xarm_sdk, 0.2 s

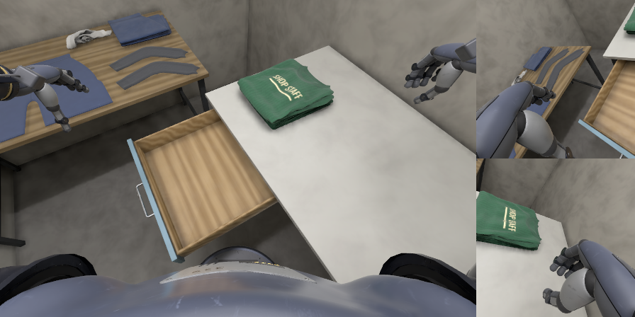R 479 -401 1152, 9 0 -100, 100 -1 9, 30, tips 15 25 124, 21 69 125, 4 70 125, -12 70 121, -28 72 109. L 469 389 1114, 9 0 -100, -100 0 -9, 96, tips 15 13 123, 21 -103 125, 4 -106 125, -13 -107 122, -28 -104 102. Base. Head 0 60. Camera 117 0 1476, 50 0 -87, 0 -100 0
right.set_servo_cartesian([479.3, -401.2, 1152.3, 175.0, 0.2, 89.4])
right.set_gripper_position(264)
right.move_thumb(15.0, 24.6, 124.4)
right.move_index(21.0, 69.2, 125.3)
right.move_middle(3.8, 69.7, 125.1)
right.move_ring(-12.1, 70.2, 121.3)
right.move_little(-28.0, 71.7, 109.1)
left.set_servo_cartesian([468.9, 388.8, 1114.2, -175.0, 0.0, -90.0])
left.set_gripper_position(850)
left.move_thumb(15.3, 12.5, 122.9)
left.move_index(21.1, -103.3, 125.0)
left.move_middle(3.6, -106.3, 125.1)
left.move_ring(-12.8, -107.0, 121.8)
left.move_little(-28.4, -104.5, 102.2)
base.move(0.0, 0.0, 0.0)
head.move(-0.1, 60.1)

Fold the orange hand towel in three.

right.set_servo_cartesian([479.2, -401.2, 1152.4, 175.0, 0.3, 89.3])
right.move_thumb(15.1, 24.4, 124.5)
right.move_little(-27.9, 71.9, 109.1)
left.set_servo_cartesian([469.1, 388.8, 1114.2, -175.0, 0.0, -90.0])
left.move_thumb(15.2, 11.8, 123.1)
left.move_index(21.5, -106.0, 124.7)
left.move_middle(3.6, -106.5, 125.0)
left.move_ring(-13.0, -107.3, 121.3)
left.move_little(-28.6, -104.9, 102.0)
base.move(-1.2, 0.0, 0.0)
